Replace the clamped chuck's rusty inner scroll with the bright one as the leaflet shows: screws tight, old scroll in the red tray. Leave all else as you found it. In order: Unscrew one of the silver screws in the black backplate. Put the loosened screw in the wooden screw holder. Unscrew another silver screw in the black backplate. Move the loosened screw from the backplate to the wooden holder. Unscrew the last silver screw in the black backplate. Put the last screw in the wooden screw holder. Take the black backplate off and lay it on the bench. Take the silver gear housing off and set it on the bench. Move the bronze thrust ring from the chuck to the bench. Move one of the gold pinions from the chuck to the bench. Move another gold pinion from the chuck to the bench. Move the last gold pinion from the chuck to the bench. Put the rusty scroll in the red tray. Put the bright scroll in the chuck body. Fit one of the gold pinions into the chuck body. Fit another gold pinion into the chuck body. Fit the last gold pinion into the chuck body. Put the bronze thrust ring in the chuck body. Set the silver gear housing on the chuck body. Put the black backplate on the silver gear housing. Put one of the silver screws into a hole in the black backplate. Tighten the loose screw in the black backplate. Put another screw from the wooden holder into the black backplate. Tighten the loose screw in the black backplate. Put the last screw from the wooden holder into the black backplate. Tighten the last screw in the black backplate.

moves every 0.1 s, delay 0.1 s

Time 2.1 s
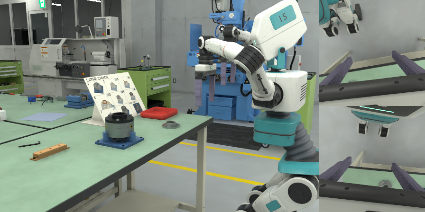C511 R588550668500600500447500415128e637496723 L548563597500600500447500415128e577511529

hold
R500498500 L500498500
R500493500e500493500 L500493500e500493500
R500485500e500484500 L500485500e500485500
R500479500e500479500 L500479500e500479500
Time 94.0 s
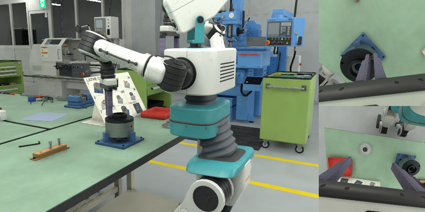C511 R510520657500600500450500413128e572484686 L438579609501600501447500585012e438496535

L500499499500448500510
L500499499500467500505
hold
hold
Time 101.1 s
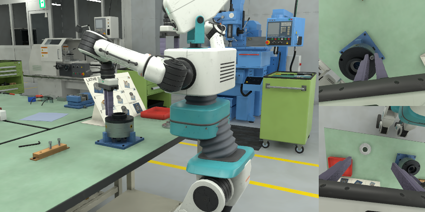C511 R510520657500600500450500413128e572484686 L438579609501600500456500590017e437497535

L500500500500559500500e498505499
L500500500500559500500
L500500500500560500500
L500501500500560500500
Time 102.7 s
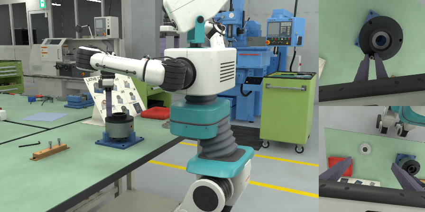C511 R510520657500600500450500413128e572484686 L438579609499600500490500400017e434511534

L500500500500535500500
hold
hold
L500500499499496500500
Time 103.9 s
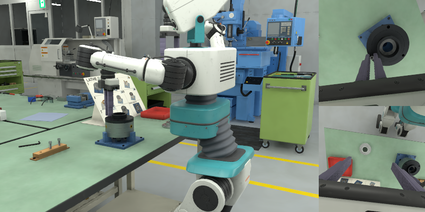C511 R510520657500600500450500413128e572483686 L438579609500600500568500427012e434508534

L500500500500441500500
L500500500500441500500
L500500500500440500500
L500500500500440500500
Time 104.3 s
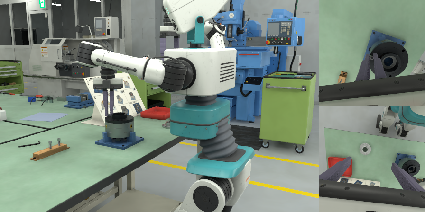C511 R510520657500600500450500413128e572484686 L438579609500600500600500507012e435505535

L500500500500441500500e503490501
L500500500500441500500
L500500500500441500500
L500500500499441500500
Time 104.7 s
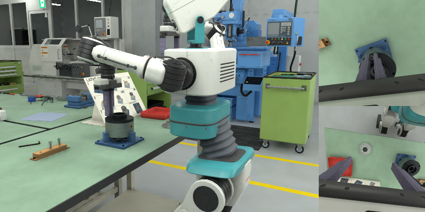C511 R510520657500600500450500413128e572484686 L438579609501600500547500588012e436501535

L500500500499440500500
L500500500500440500500
L500500500500441501500e504489501
L500500500500441500500
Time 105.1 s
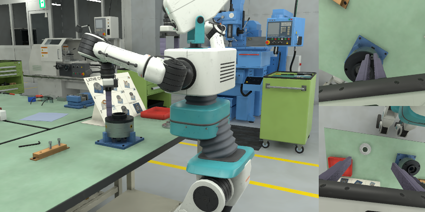C511 R510520657500600500450500413128e572484686 L438579609501600500471500596012e437498535

L500500499500441500500
L500500499500445500510e506487503
L500500499499465500505
hold
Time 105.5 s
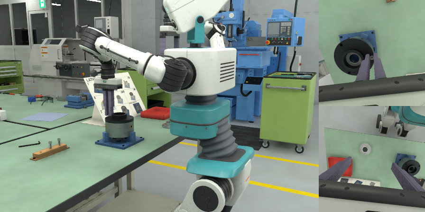C511 R510520657500600500450500413128e572484686 L438579609500600501408500539012e439493536

hold
L500500500500500500500
hold
hold
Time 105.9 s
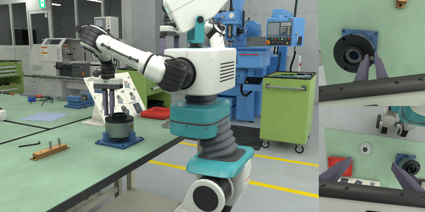C511 R510520657500600500450500413128e572484686 L438579609500600500404500529017e440492536

hold
L500500500500525500500
L500500500500550500500
L500500500500559500500
L500500500500559500500
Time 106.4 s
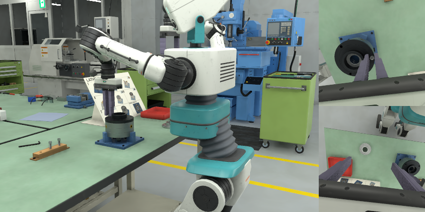C511 R510520657500600500450500413128e572484686 L438579609500600500421500561017e439495536

L500500500500559500500
L500500500500559500500
L500500500500560500500
L500500500500560500500
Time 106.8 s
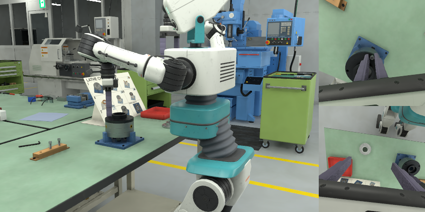C511 R510520657500600500450500413128e572484686 L438579609500600500498500600017e437500535

L500501500500559500500e498506500
L499500500500559500500
L500500500500559500500
L500501500500559500500
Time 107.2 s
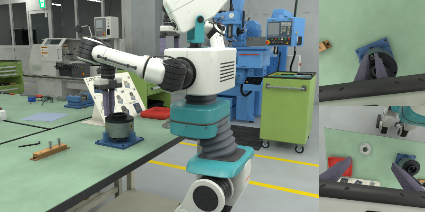C511 R510520657500600500450500413128e572484686 L438579609500600500577500563017e436503535

L500500500500559500500
L500500500500559499500
L500500500500560500500
L500500500500560500500e500502501
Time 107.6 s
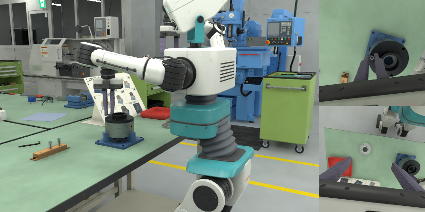C511 R510520657500600500450500413128e572484686 L438579609500600500598500480017e434507534

L500500500500559500500
L500500501500559500500
L500501500499559500500
L500500500500559500500
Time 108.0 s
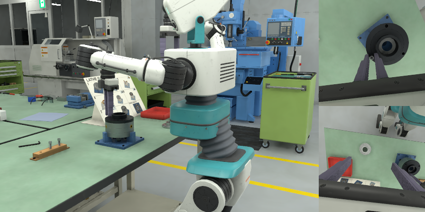C511 R510520657500600500450500413128e572484686 L438579609500600500545500411017e434509534

L500500500500560500500
L500500500500556500483
L500501500500534500500
L500500500500512500500
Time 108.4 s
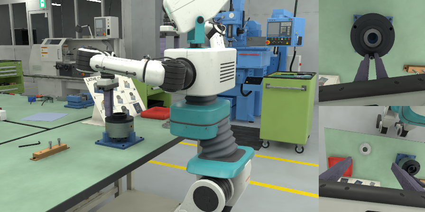C511 R510520657500600500450500413128e572484686 L438579609500600500460500408017e434511534

hold
hold
hold
L500500500499496500500
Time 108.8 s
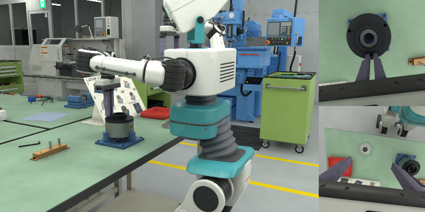C511 R510520657500600500450500413128e572484686 L438580609500600501450501413012e433512534

L500500499499475500500e501494501
L500499499500452500500
L500499499500442500500
L500499499500441500500
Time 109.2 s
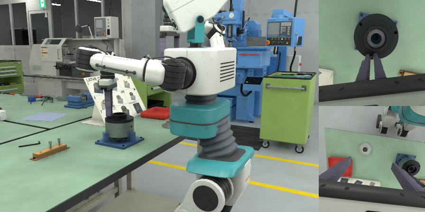C511 R510520657500600500450500413128e572483686 L438580609500600500496500400012e434510534

L500499500500441500500
L500499500500441500500
L500499500500441500500e502492501
L500499499500441500500
